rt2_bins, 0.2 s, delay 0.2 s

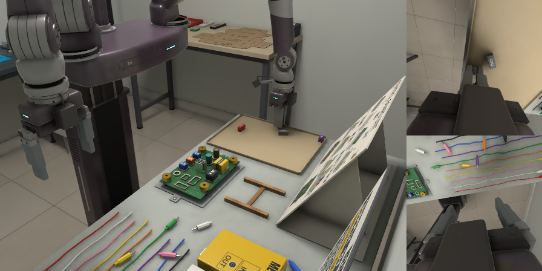R 299 -427 244, 0 1 -100, 0 -100 -1, 94. L 419 301 28, 0 0 -100, 0 -100 0, 12. Base. Camera 833 -739 606, -50 71 -50, 82 57 -2

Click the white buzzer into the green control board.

0 128 128 128 128 128 128 0 120 97 145 128 127 105 254 128 128 128
